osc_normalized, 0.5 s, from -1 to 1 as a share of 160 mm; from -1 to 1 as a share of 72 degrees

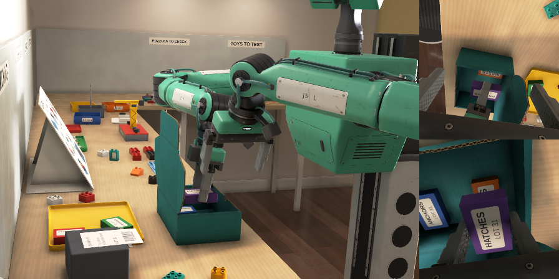R 474 99 106, 17 0 -99, -2 100 0, 49. L 455 272 219, 3 -36 -93, 100 5 1, 110. Base. Camera 803 1257 495, -28 -94 -21, -96 28 4

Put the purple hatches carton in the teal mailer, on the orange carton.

[0.074, -0.003, -0.380, 0.000, 0.000, 0.000, 0.19, 0.000, 0.000, 0.000, 0.000, 0.000, 0.000, -1.00, 0.000, 0.000, 0.000]
